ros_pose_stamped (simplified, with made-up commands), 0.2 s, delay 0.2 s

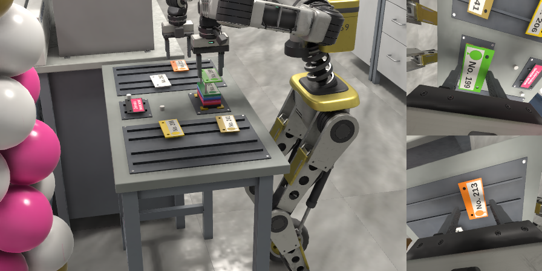R 376 -333 53, 0 0 -100, -100 1 0, 67. L 331 18 109, 0 0 -100, 100 0 0, 55. Base. Camera 677 1692 765, -17 -87 -46, -98 20 -1
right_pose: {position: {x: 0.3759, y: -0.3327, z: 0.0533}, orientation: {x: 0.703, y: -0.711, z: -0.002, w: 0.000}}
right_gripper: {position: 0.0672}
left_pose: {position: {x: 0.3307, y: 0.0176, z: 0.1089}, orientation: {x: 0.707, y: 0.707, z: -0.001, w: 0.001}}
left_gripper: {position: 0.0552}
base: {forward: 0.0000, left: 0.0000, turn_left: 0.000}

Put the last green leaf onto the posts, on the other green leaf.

right_pose: {position: {x: 0.3760, y: -0.3324, z: 0.0534}, orientation: {x: 0.703, y: -0.711, z: -0.002, w: 0.001}}
left_pose: {position: {x: 0.3307, y: -0.0009, z: 0.1020}, orientation: {x: 0.710, y: 0.704, z: -0.001, w: 0.001}}
left_gripper: {position: 0.0492}
